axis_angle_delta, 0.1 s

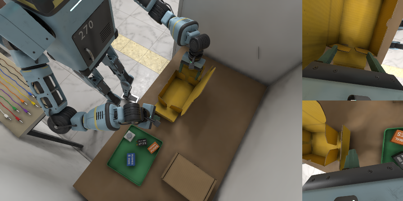R 502 -196 77, 38 35 -86, 22 -93 -28, 0. L 544 118 85, 1 -21 -98, -99 10 -3, 90. Base. Camera 608 -405 876, -21 33 -92, 89 46 -4

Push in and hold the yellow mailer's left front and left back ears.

right position: 0.2 0.3 -0.1; rotation: 1.00 0.05 -0.05 0.3; gripper: 0.0
left position: -0.2 0.0 -1.4; rotation: 0.30 0.95 -0.02 1.7; gripper: 9.0
base: 0.0 0.0 0.0
